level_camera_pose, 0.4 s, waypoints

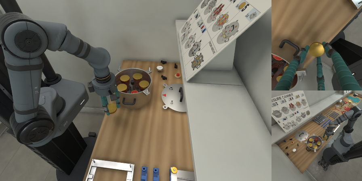R -152 605 475, 0 100 1, -28 1 -96, 58. Base. Camera 712, -3 72 70, 100 4 0
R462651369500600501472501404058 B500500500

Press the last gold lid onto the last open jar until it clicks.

R478634383499600501446500416047
